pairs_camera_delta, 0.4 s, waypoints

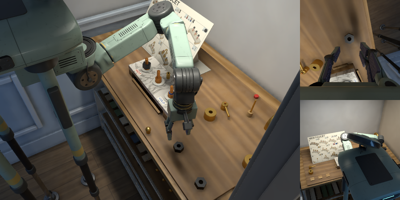R 100 110 907, 0 67 74, -99 10 -10, 56. Base. Camera 838, 0 -68 -73

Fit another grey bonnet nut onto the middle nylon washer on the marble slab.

position x=+5 y=+38 z=+18 rotation rx=-0.6 ry=-4.5 rz=-5.1 | base forward=+0 left=+0 turn_left=+0.0
